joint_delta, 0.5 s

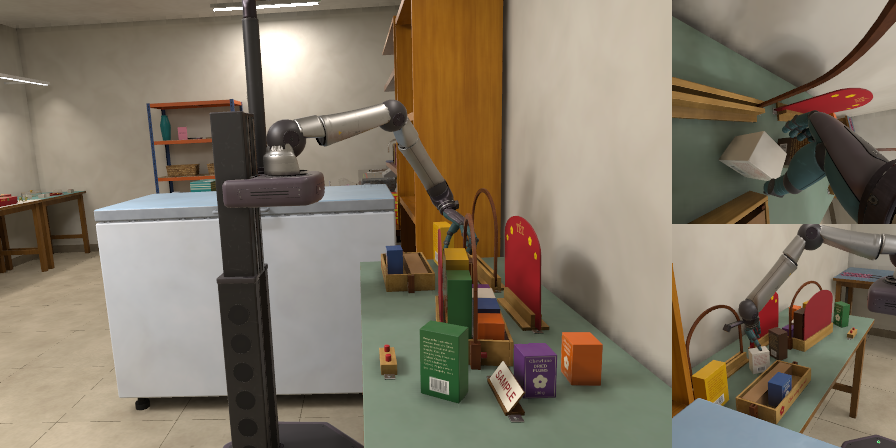R joints -26 80 18 59 111 -67 -76, 592 219 134, -21 -27 -94, 80 -60 0, 82, tips 15 -2 125, 21 95 126, 4 95 126, -13 96 122, -27 97 106. Torso joints 893. Base. Camera 330 -1430 523, -9 98 -17, 100 8 -5

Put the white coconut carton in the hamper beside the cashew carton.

R499523496486494508506493t500504500i500497500m500495500r500495500l500496502
